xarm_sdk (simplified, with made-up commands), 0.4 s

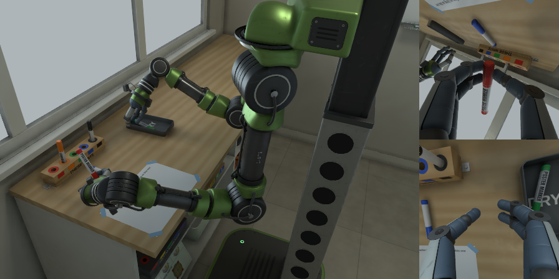R 627 -23 863, 34 10 -93, -2 -99 -11, 27, tips 0 -23 145, 12 22 147, -12 22 147. L 531 314 869, 61 -68 -42, 59 73 -34, 9, tips 0 12 142, 12 -14 146, -12 -14 146. Base. Camera -69 916 1583, 30 -76 -57, -92 -39 4
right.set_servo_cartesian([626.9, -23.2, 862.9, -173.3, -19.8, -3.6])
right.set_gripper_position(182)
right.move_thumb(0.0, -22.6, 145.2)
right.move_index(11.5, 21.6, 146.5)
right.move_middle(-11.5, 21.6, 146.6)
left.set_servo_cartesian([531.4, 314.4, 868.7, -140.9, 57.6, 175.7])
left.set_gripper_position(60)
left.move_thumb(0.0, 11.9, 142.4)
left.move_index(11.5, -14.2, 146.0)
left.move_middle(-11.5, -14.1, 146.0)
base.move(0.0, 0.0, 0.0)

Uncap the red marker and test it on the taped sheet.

right.set_servo_cartesian([582.6, 96.8, 904.1, -168.9, -40.4, 6.3])
right.set_gripper_position(185)
right.move_thumb(0.0, -22.2, 145.5)
right.move_index(11.5, 21.2, 146.6)
right.move_middle(-11.5, 21.8, 146.6)
left.set_servo_cartesian([520.6, 316.4, 900.5, -89.6, 74.7, 217.2])
left.set_gripper_position(0)
left.move_thumb(0.0, -24.6, 116.9)
left.move_index(11.5, 21.7, 124.8)
left.move_middle(-11.5, 22.8, 124.0)
